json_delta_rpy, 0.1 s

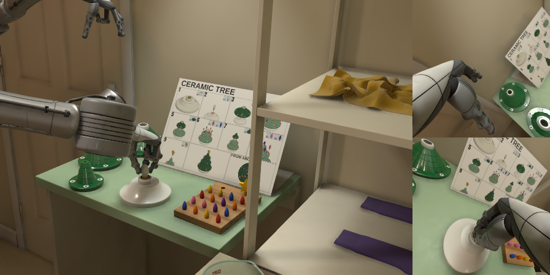R 638 -134 86, -1 1 -100, 100 8 -1, 10, tips 17 38 134, 26 58 134, 7 70 136, -11 46 60. L 697 240 409, 0 0 -100, -100 0 0, 104, tips 9 10 133, 26 -112 135, 6 -113 135, -11 -44 72. Base. Camera 86 -1229 655, 54 76 -36, 82 -57 2

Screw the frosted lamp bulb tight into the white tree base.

{"right": {"rotation": {"roll": 0.1, "pitch": -0.2, "yaw": -6.0}, "grip": 0.00}, "left": {"position": {"x": 0.2, "y": 0.4, "z": -0.2}}}
